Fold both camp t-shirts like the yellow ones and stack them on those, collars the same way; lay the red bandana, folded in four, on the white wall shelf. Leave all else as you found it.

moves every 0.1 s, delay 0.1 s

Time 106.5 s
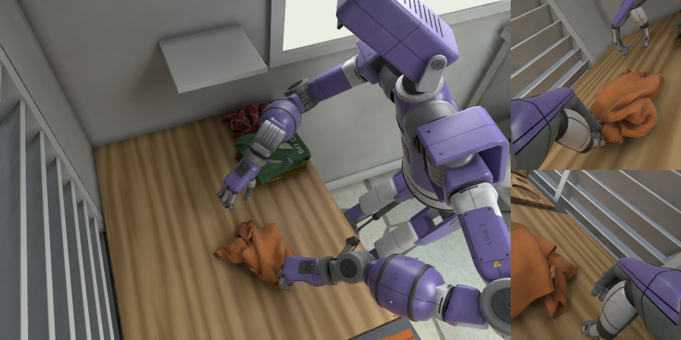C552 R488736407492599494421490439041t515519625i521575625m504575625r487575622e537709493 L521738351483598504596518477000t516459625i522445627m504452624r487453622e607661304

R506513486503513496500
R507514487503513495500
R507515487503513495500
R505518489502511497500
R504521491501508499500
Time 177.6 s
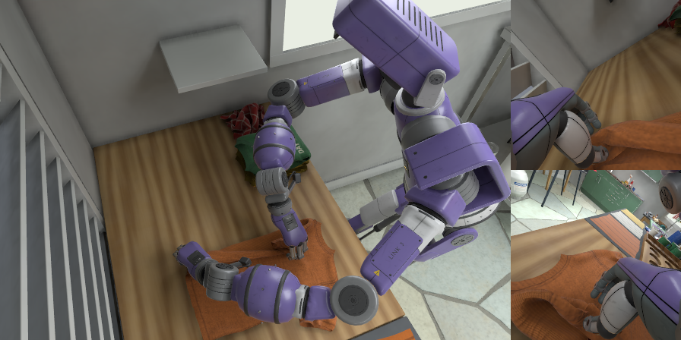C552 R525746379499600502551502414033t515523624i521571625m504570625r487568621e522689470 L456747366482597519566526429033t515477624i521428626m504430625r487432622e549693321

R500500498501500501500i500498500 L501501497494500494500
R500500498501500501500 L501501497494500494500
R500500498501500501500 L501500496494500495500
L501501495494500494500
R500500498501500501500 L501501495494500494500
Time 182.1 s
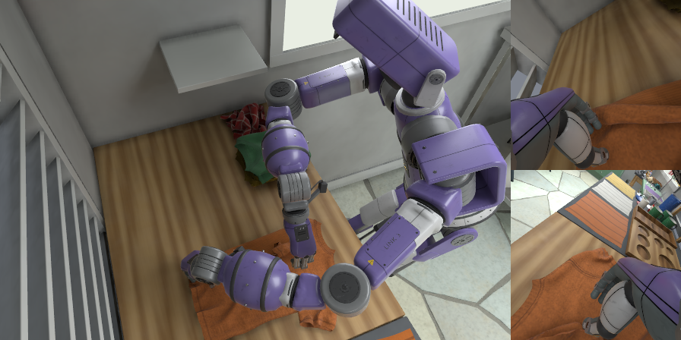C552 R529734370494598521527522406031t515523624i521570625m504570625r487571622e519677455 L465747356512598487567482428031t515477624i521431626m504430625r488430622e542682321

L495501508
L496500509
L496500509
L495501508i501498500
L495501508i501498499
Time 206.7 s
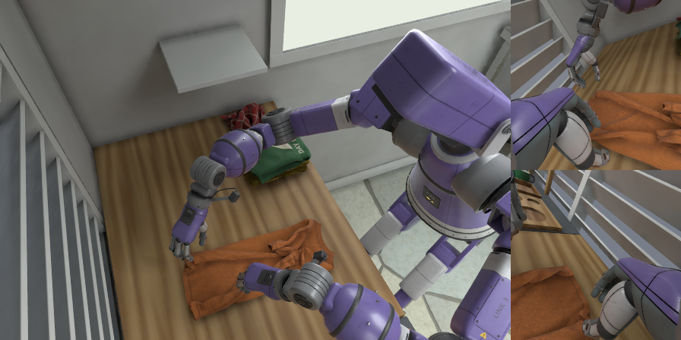C552 R459731369502599489441493420037t515521624i521573626m504572625r488573622e517697450 L501727341497599511592507461036t515479624i521428625m504427625r488427622e590691290

R501504505499509498500 L465507493502485500500
R501505504499509498500 L464509495502486500500e479497519
R501506504498509498500 L463511496502485499500
R502507503498508498500 L462511497502485499500
R502508503499508497500 L462512498502486500500
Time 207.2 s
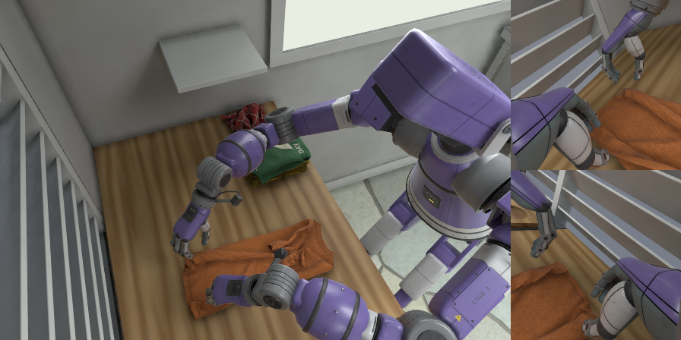C552 R459734371504599486427494432037t515521624i521573626m504572625r488573622e520700453 L479733338496599515599505491036t515479624i521428625m504427625r488427622e576690304

R502507501499506498500 L468510500501488500500
R501505501499504499500 L477508500500491500500
L488504500
L496501500
hold
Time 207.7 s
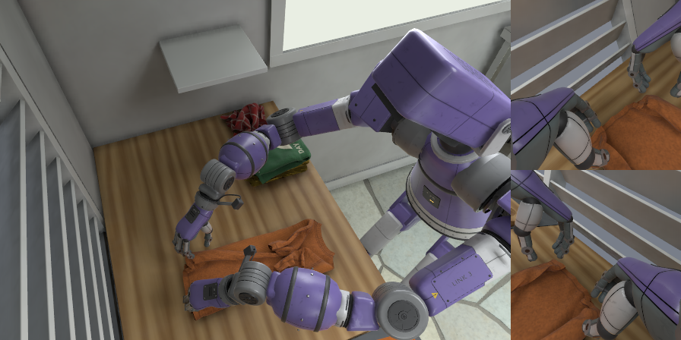C552 R460736372506599484422495438037t515521624i521573626m504572625r488573622e521701453 L469736338495599515600505505036t515479624i521428625m504427625r488427622e568688314

hold
R500502499501500499500 L499503499
R499505498 L498506499500500499500
R499509498501500498500 L497509499501500497500
R499511498502500498500 L496510498501500497500e493493508
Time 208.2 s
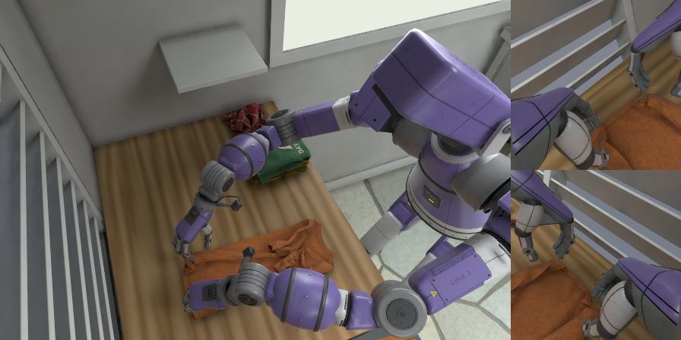C552 R460738371508599486422497438037t515521624i521573626m504572625r488573622e521701452 L468738338496599516600503505036t515479624i521428625m504427625r488427622e567688316

R498512497502500498500 L496511498500500498500e493493508
R499512497 L497511497499500498500e494495509
R499512499 L498512499e495497509
R500513500 L499513499e496499508
R500512500 L499512500e497500507
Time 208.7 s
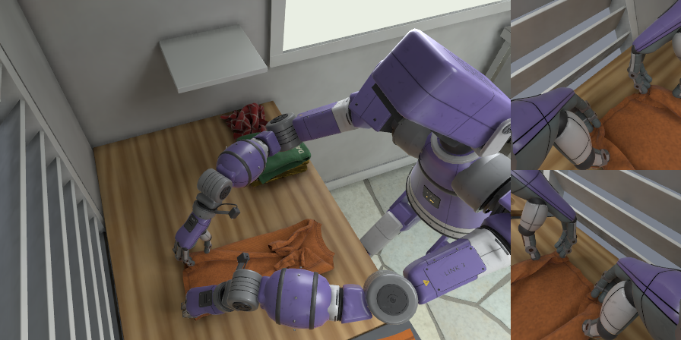C552 R459744370509599487422499438037t515521624i521573626m504572625r488573622e521703449 L467744337499599515600500504036t515479624i521428625m504427625r488427622e565685320

R500513500501500499500 L499513500e497501507
R500510500 L499510500e498500506
R500507500500500500500 L499506500e498500504
L500503499e499499502
Lm500500501e500500501
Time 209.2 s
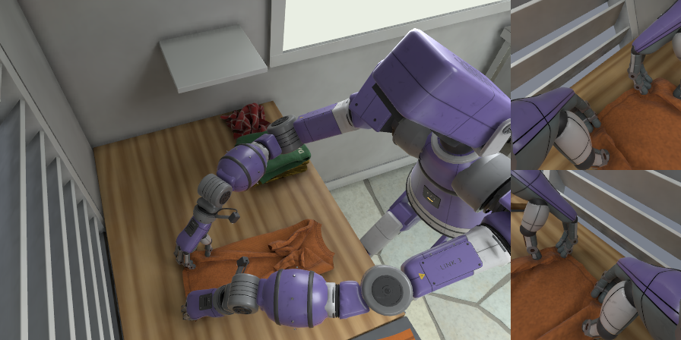C552 R459748370510599488422500437036t515521624i521572625m504571625r488573622e522704448 L466749337499599515600500504036t515479624i521428625m504428624r488427622e563685323

Rm500502501
hold
Rt500501500 Lm500499501
Rt500503500i500497500m500499501r500497500 Lt500498500i500502500m500502500r500503500
R501503501t500505500i500495500m500496501r500495500 L501502500t500495500i500504500m500505500r500506500
R502503502i500495500r500495500 L502502500i500504500
R503503502t500504500i500495500m500495500r500495500 L503502500t500496500i500504500m500505500r500506500e502499492
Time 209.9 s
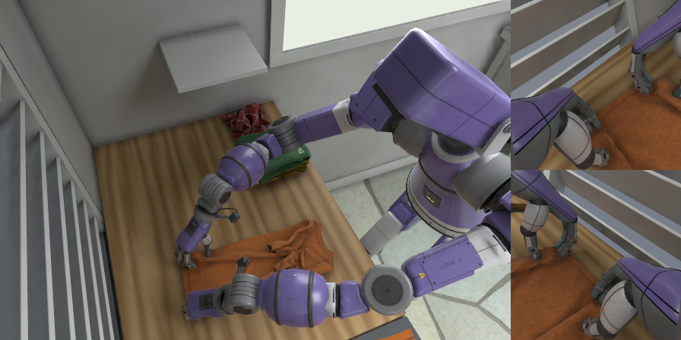C552 R459748370509599488422500437032t515523624i521570625m504570625r488570622e522704448 L466749337499599515600501504032t515477624i521430625m504430625r488430622e563685323

R503504502t500504500i500495500m500495500r500495500 L504502500t500496500i500504500m500504500r500506500e502498491
R503504502t500504500i500494500m500495500r500495500 L504502500t500496500i500504500m500504500r500506500e503500493
R503503503t500504500i500494500m500496500r500495500 L504502500t500496500i500505500m500504500r500506500e503502494
R503503503t500505500i500494500m500496501r500495500 L504502500t500496500i500505500m500504500r500506500
R503503503t499505500i500493500m500496501r500494500 L504502500t499496500i500505500m500504500r500506500
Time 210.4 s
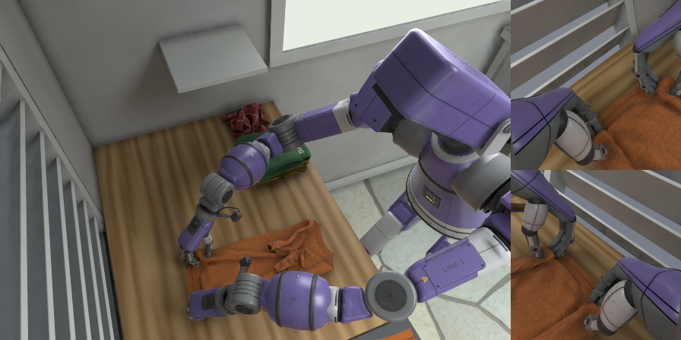C552 R460748371509599488422500437020t516528624i521562626m504564625r488563622e523704450 L468749337499599515600501504020t516471624i521436625m504437625r488439622e565685319

R504503502t499505500i500493499m500495500r500494500 L504502500t499496500i500505500m500504501r500506499
R504504502t499505500i500493500m500494500r500494500 L504502500t500496500i500505500m500504501r500506499
R503504502t500506500i500493500m500494500r500494500 L504502500t500495500i500506500m500505500r500506500
R503503502t500506500i500493499m500495500r500494500 L503503500t500495500i500506500m500506500
Rt500507500i500493498m500499500r500494500 L502503500t500494499i500507499m500506499r500505500
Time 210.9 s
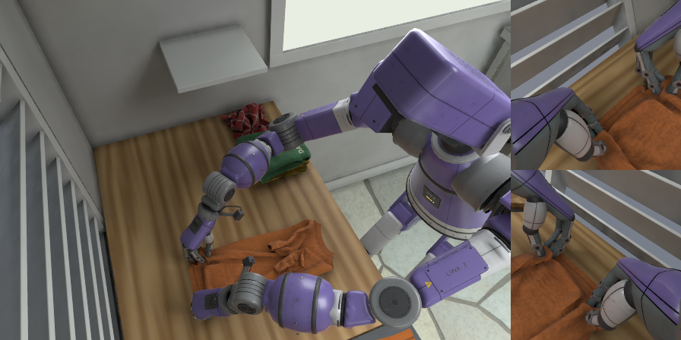C552 R462748372509599488422499437007t515534625i521554627m504558626r487553622e523704451 L470749337499599515600501504009t515466625i521442626m504442626r488448622e566686316

Rt500507499 Lt500493499i500508498m500506499
R501504501t502521492i498487495m500493497 Lt500497499i500508498m500507499
Rt504536482i497478489m501488495 Li499503499
Rt507546472i496471484m501485493 Lt500486496i499508497m500504498
Lt503468488i498517493m501508495
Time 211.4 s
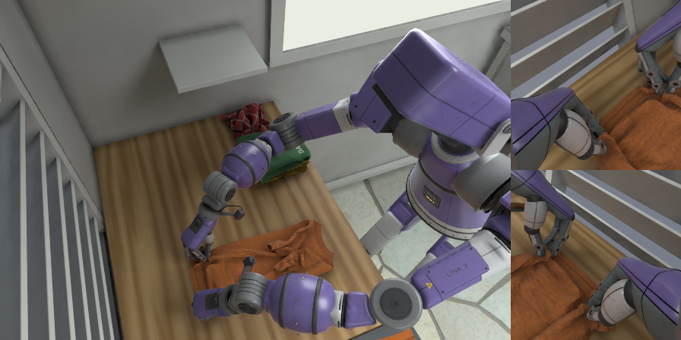C552 R462749372510599488422500437000t515538625i521551626m504553624r487548622e523704452 L470749337499599515600501504005t516467625i521447626m504448626r487453622e566686316

Lt505455476i497525487m501512492
R501501501500500500500m501490495 L501501500t506453472i495528485m501514492
R501498501 L501498500
R501494501499500501500i495470483m500489494 L501494500500499502500
R501489500498500502500 L502489500500500503500i497529484
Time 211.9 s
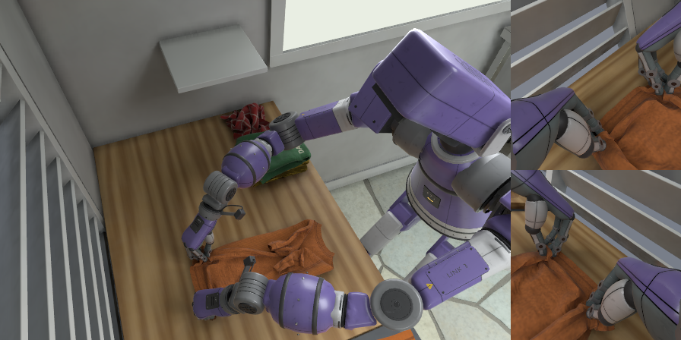C552 R463748373510599488422500437000t516540624i522551626m508551624r487547622e524704452 L470748337499599515600500504001t516463625i522446626m504448625r488453622e567686315

R502487500498500503500 L503487500500500503500
R502486500498500503500 L502486501500500503500
R501488501498500502500 L502489501500500502500
R500491501 L501491501500500502500
R500495500499500501500 L500495500
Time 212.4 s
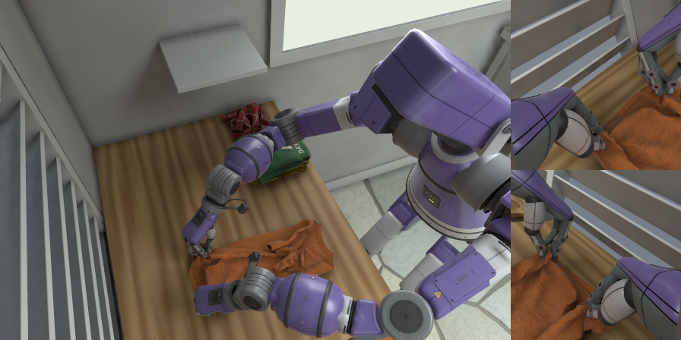C552 R463742373505599484422494438000t516540624i522551626m508551624r487547622e524703455 L471742337494599515600506505001t516463625i521446626m504448625r488453622e569685309

R500498500 L500498500
hold
R500500500
hold
R502497501 L502497500500500501500
R504492502498500502500 L504492501500500503500
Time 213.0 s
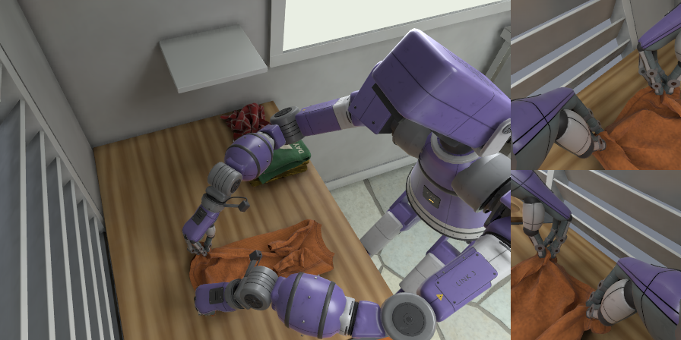C552 R463740373504599484422493438000t516540624i522551626m508551624r487547622e524703456 L471740337492599515600507505001t516463625i521446626m504448625r488453622e570684307

R508488504497500504500 L509487501500500505500e510497483
R513484506496500505500 L515484503500500507500
R517484507495500506500 L520485504500500508500
R520488508494500507500 L523488506500500508500
R519492507495500506500 L521492505500500507500t506455473
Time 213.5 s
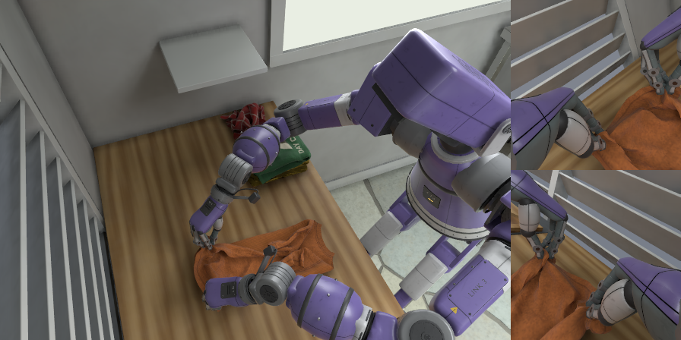C552 R468734375497597478423483438000t516540624i522551626m508551624r487547622e528701464 L477734339482597515598517505001t516463625i521446627m503448625r488453622e577685299

R515495505496500504500 L516496505500500505500
R509498503 L510498503500500503500
hold
hold
hold
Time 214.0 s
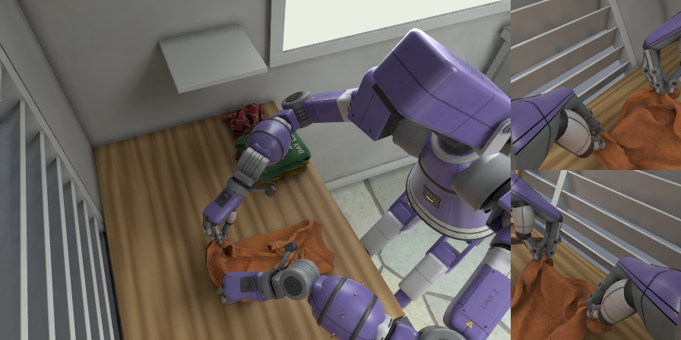C552 R475731377490595472424474440000t516540624i522551626m508551624r487547622e533701471 L484731340474595514597526505001t516462624i521445627m503448625r488453622e584689294

R501500500
hold
R500500500
B493501500
B480504500
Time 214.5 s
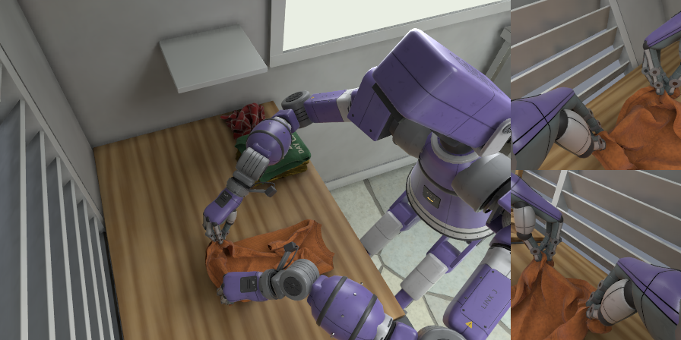C552 R475731377490595472424475440000t516540624i522551626m508551624r487547622e534701472 L484731341474595515597525505001t516462624i521445627m503448625r488453622e585688294

B465508500
B453511500
B449511501
B452510501
B462508500
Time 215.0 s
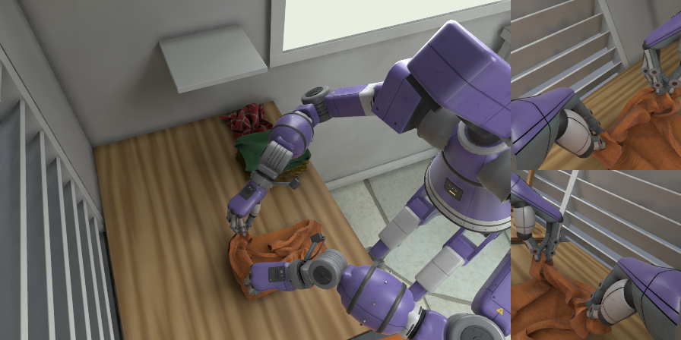C552 R496731385490595472424474440000t516540624i522551626m508551624r487547622e556701480 L505731348474595514597526505001t516462624i521445627m503448625r488453622e607688302

B478505500
hold
hold
hold
hold
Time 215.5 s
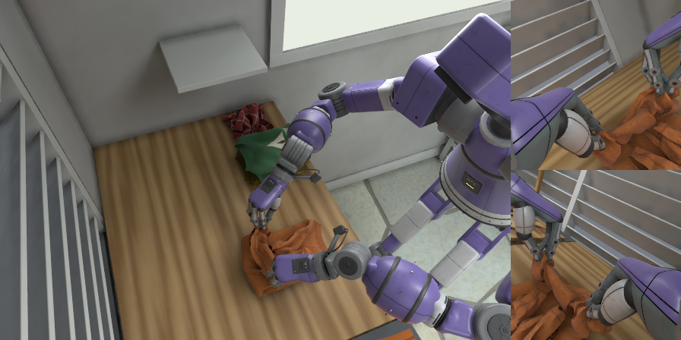C552 R503731387490595472424475440000t516540624i522551626m508551624r487547622e562701482 L512731351474596515597525505001t516462624i521445627m503448625r488453622e613689304

hold
hold
hold
hold
R506501502499500502500 L507501503500500502500
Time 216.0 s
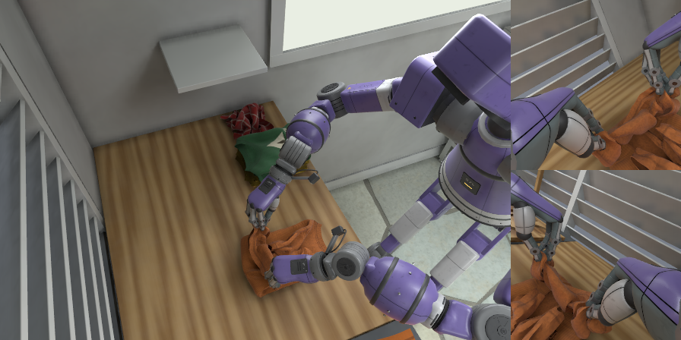C552 R503731387490595472424475440000t516540624i522551626m508551624r487547622e562701482 L513731351474595514597525505001t516462624i521445627m503448625r488453622e612688304

R512503504497500504500 L515502506500500505500
R518505506495500506500 L524506508499500508500
R523507507494500507500 L530508510499500509500
R526510508493500508500 L533510511500500510500
R525511508493500508500 L531510511500500511500
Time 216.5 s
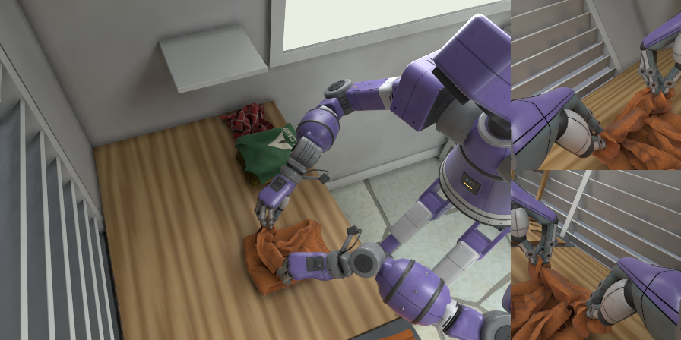C552 R510733390483592466427465442000t516540624i522551626m508551624r487547622e570703488 L522733354464592514593535504001t516462624i521445627m503448626r488453622e622697302

R525513508494500508500 L531513512499500511500e534526503
R524514507494500508500 L529514511499500510500
R520513506495500507500 L524514509500500508500
R513510505496500505500 L516510506500500506500
R507506502 L508506503
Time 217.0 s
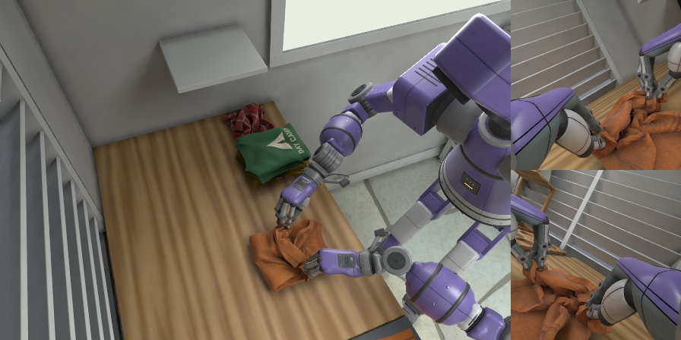C552 R523739393469584456433448447000t516540625i522550626m508551624r487547622e592711492 L537739360448584513585552504000t516462624i521445627m503448626r488453622e640710304

L502502501
hold
hold
hold
hold
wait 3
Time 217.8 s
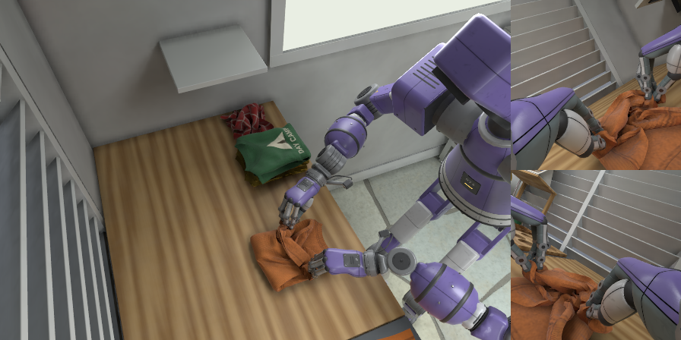C552 R524741394468583454434446448000t516539625i522550626m508551624r487547622e596712492 L539741361446583513584554504000t516462624i521445627m503448626r488453622e642712305

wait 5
R501500501501500499500i495471484 L501500500500500499500t506456474
R502499501502500498500t504535481i496479489m497494496r500504500 L502499501500500497500t504465482i498523489m501508495r499495501
R502498501502500497500t501510495i499500498m496507500r499514501 L502499501500500496500t501490495i499502497m501494498r499485502
R501498500502500497500t499486500i500518500m498516501r499526502 L502498501500500496500t499513500i500486499m501483500r500474502
R501497500502500497500t500480501i499520501m498520502r500517500 L501497501500500497500t499519500i500481499m501485499r500483499
R501496500503500497500t500478501i498520499m499517501r501508498 L501497500500500497500t499521501i500484499m500485500r501492498
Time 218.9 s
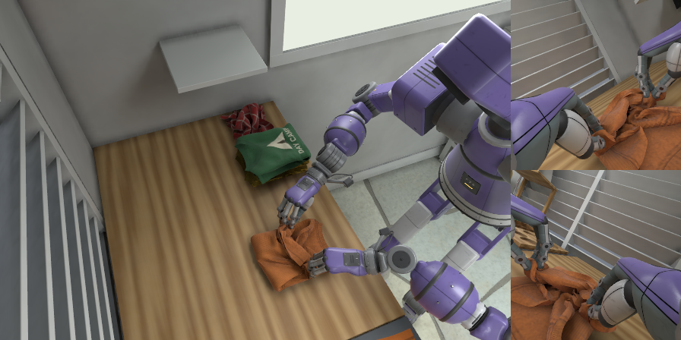C552 R525740394472586457432450446011t515535624i522560626m505562624r486567624e593710493 L540740361451586513587549504015t515466624i521437626m504436625r487433624e640710304

R501496500503500497500t500490500i499509499m499508500r501504498 L501495500501500496500t500509500i500494499m500493500r501496498
R501495500502500497500t500498500i500502499m500502500 L501494500501500496500m500497501
R501493500502500497500 L501494501500500496500t500499500i500502500
R501493501502500498500 L500494501500500497500m500501500
L500496500500500498500
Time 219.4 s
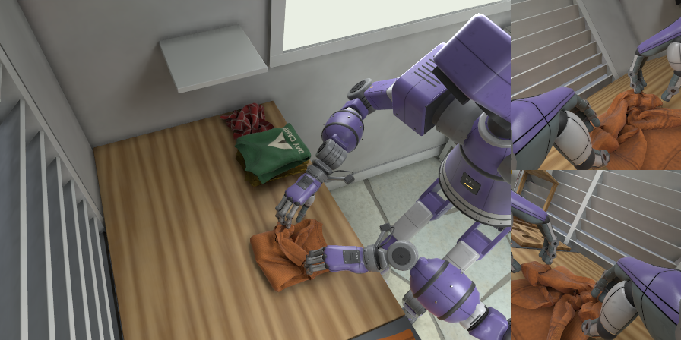C552 R526737394476589461430457444037t515521625i521573625m504573625r488573621e588707494 L541737361457589513590543505038t515480624i521427625m504427626r488427621e637707302

R500499500501500499500 L500498500
hold
hold
hold
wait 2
R499500499
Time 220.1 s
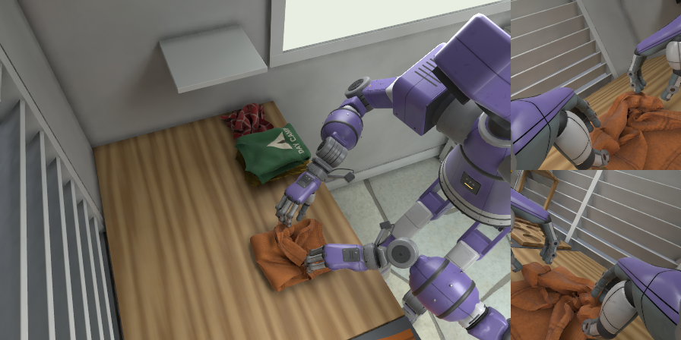C552 R526736395477590462429458443037t515521625i521573625m504573625r488573621e588706494 L541737361458590513591542505037t515479624i521428625m504427625r488427621e637707302

hold
hold
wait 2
R498492500501500498500 L498492499500500497500
R496484498504500495500 L495485499500500493500e483483493
R492482496507500492500 L490482498501500489500e475476493
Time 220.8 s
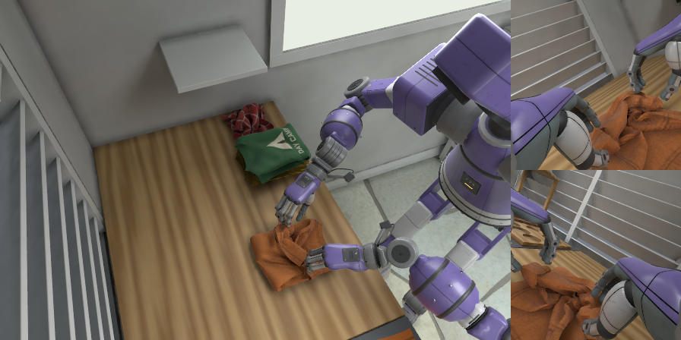C552 R526735394478590463429459443037t515521625i521573625m504573625r488573621e586706494 L541735361459590513591541505037t515479624i521428625m504427625r488427621e636706302

R487484494508500489500 L486484496501500486500e471474496
R480489492509500488500 L479488494501500485500e468474500
R475494490509500488500 L473494491501500485500e467475504
R471497489509500489500 L469497490501500485500
R469499487509500489500 L468499490501500486500
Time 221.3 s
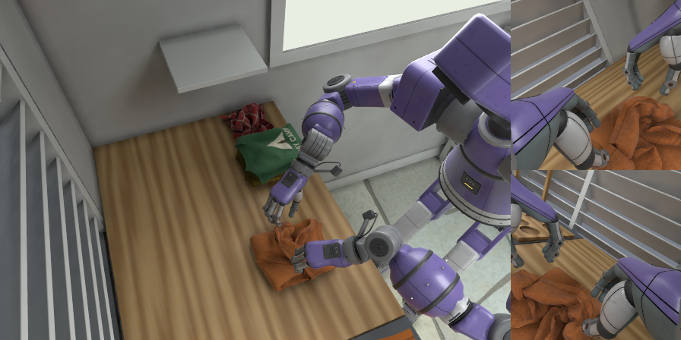C552 R518729391497597477423483439037t515521625i521573625m504573625r488573621e565699487 L532729359482597515598517505037t515479624i521428625m504427625r488427621e620693301

R468504486509500489500 L467504490500500486500
R469511487509500490500 L469512490500500486500
R475513489507500492500 L474514492501500489500
R482511492505500494500 L482512494501500493500
R491507496 L491507496500500497500
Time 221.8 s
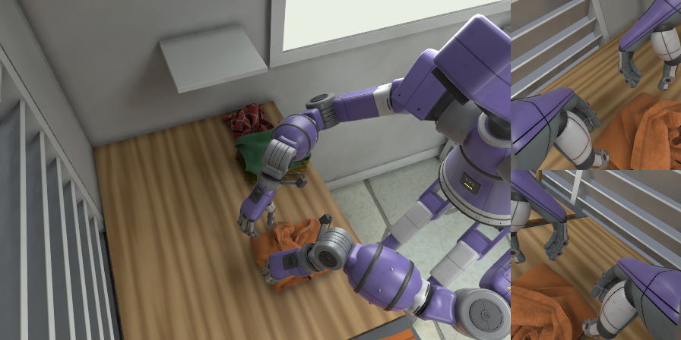C552 R502733385518598494423510438037t515521625i521573625m504573625r488573621e550700464 L515733353510598516599490505037t515479624i521428625m504427625r488427621e602684313

hold
hold
hold
R499500500500500500500
hold
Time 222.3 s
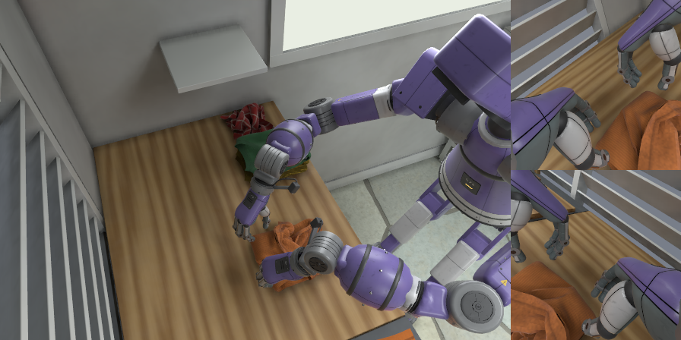C552 R501734384519598495423512438037t515521625i521573625m504573625r488573621e549700463 L514734353511598516599488505037t515479624i521428625m504427625r488427621e601684314

hold
L499501500
hold
hold
hold
R500502499 L499502500500500499500
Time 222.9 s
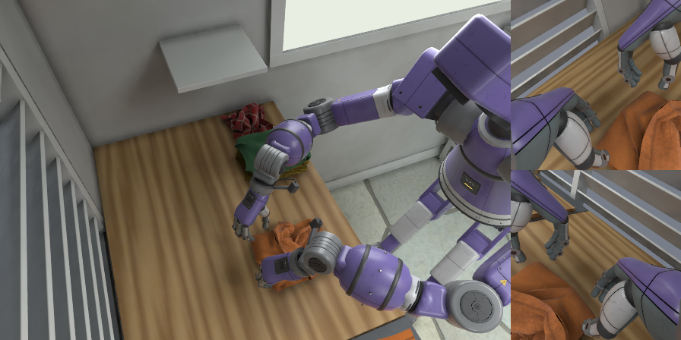C552 R500734384519598495423512438037t515521625i521573625m504573625r488573621e549700463 L514734353511598516599488505037t515479624i521428625m504427625r488427621e601684314

R498505498501500499500 L497505500500500498500
R497509497 L496509501500500498500
R497512496501500499500 L495512501
R497513496501500499500 L496513501500500499500
R498513497501500499500 L497513500500500499500
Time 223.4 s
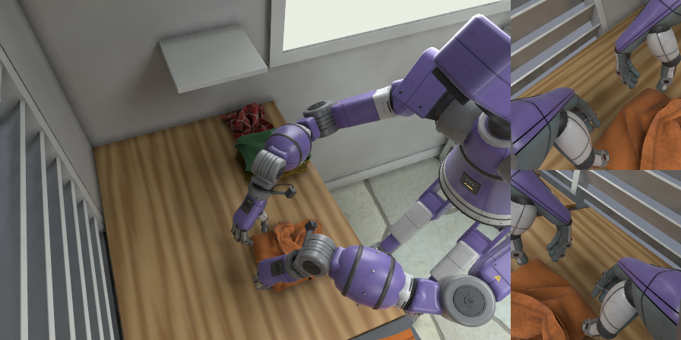C552 R499739383521598497423515438037t515521625i521573625m504573625r488573621e549701461 L512739353514598516599486505037t515479624i521428625m504427625r488427621e600685317

R499513498 L499513500500500499500
R500514499 L500513501
R500513500 L500513500
R500513500 L500514500e500502503
R500511500 L500512500
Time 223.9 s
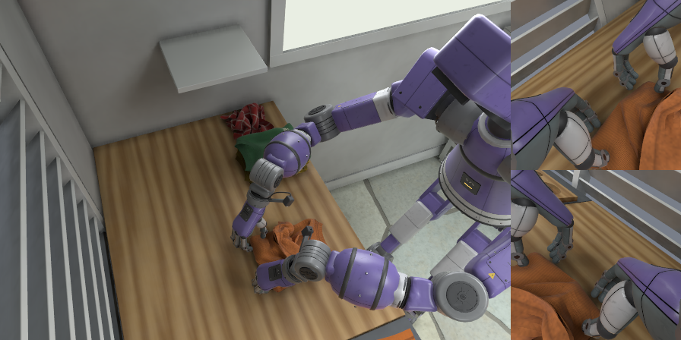C552 R499746382522598497423515438037t515521625i521573625m504573625r488573621e550704459 L512747353515598516599484505037t515479624i521428625m504427625r488427621e599688321

R500508500 L499507500t500499500i500499500r500502500
R500504500 L500504500t501495500i500502500m500501500r500505500
L500501500t501490499i500504500m500503500
Li500505499m500503499r500503500
Lt500495499i500503500m500503500r500503500
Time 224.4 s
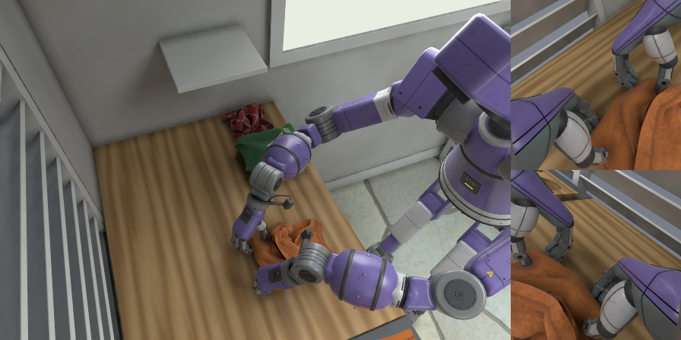C552 R499748382522598497423515438037t515521625i521573625m504573625r488573621e551705459 L512749353515598516599484505029t515474624i521430625m504429625r488432621e599688322

Lr500503500
Lt500501500r500503500
Lm500501500r500502500
Rt500500499 Lr500502500
Rt500504499i500499500m500498500r500498500 Lt500498500i500501500m500501500
R501501501t500505500i500496500m500495500r500495500 L501500500t501485496i500509498m500505499
Rt500504500 L502500500t503470489i499518495m500510497
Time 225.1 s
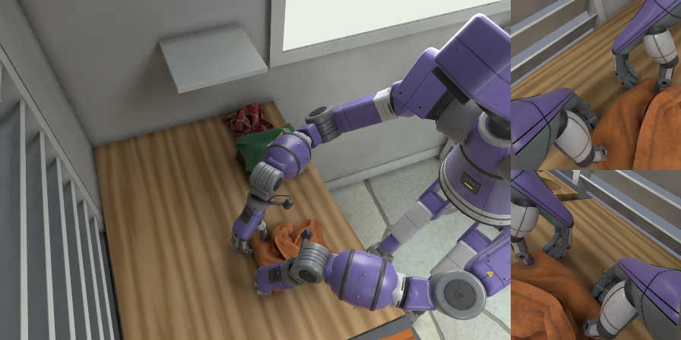C552 R499748382522598497423516438034t515523624i521572625m504572625r488572621e551705459 L512749353515598516599484505024t516471623i521433625m504432625r488436621e599688321

R502500501t500503500i500496500m500495500r500495500 L503501500t505462481i499523491m500513495r500501500
R502500502t500504500i500496500m500495500r500495500 Li499519492m500511496r500503500
R502501502m500495500r500495500 L502501500t504471484i500520492m500510497r500504500
R502501502t500503500i500496500m500495500r500495500 L503501500i500521492m500510497r500504500
R502500502t499504500i500496500m500495500r500495500 L503501500t504470483i500523491m501511496r500503500
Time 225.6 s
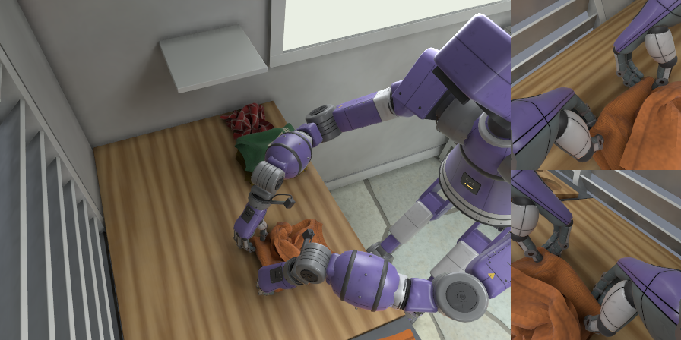C552 R500749383522598497423515438022t516528624i521566625m504564625r488564621e552705460 L513749353515598516599485505003t517457620i521439624m504440624r488440621e600689320

R503500502i500496500m500495500r500495500 L503500500t504469482i499524490m501512495r500503500
Rt499504500i500496500m500495500r500495500 L503500500m501512495r500503500
R502501502t500504500i500495500m500494500r500495500 L503501500t504468481i499525489
R502501502t500505500i500495500m500494500r500495500 L503501500m500513494r500502500
R502501502t500505500i500495500m500494499r500495500
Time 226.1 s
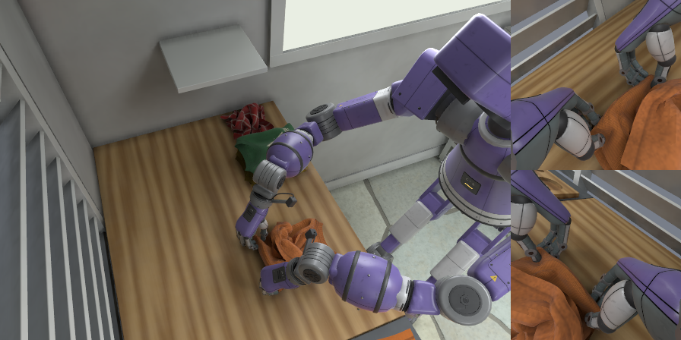C552 R501748384522598497423515438012t515532624i521561625m504558626r488557622e552705461 L514749353515598516599485505002t519457621i525440625m504440624r488444621e601689319

R502501501t499505500i500495500m500493499r500495500 L501501500t503467480i495525489m501514494
Rt499506500i500494500m500493499r500495500 Lr500501500
Rt499503499i500493499m500493499r500495500
Ri500491499m501497499 Li498527488r500501500
Ri499491498m501497498 Lt503467480
